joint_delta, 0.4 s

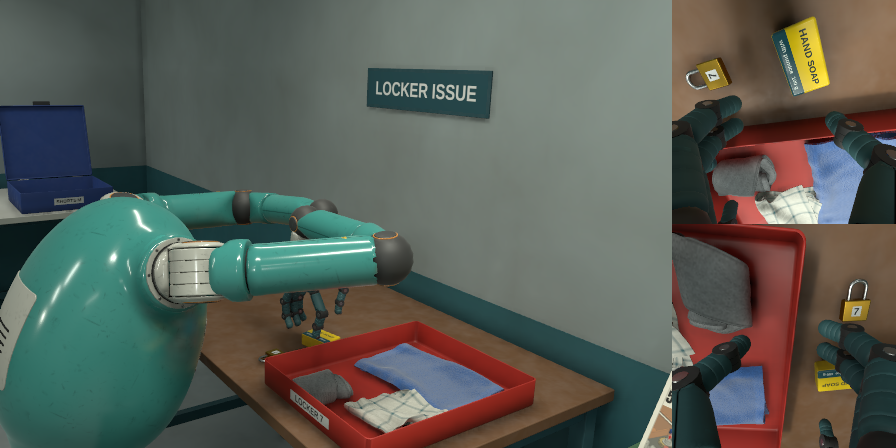R joints 105 62 -69 130 97 -89 -6, 363 -113 921, 0 0 -100, -14 99 0, 61, tips 0 -40 146, 12 39 147, -12 39 147. L joints 106 32 -67 94 -91 96 74, 454 -33 913, 0 0 -100, 98 -18 0, 76, tips 0 47 145, 12 -46 146, -12 -46 147. Torso joints 417. Base. Camera -348 -1273 1472, 55 81 -23, 83 -56 3

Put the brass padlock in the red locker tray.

R530284455393445506620501t500501500i500500500m500500500 L476541498491483489662501t500500500i500500500m500499500 B500500500
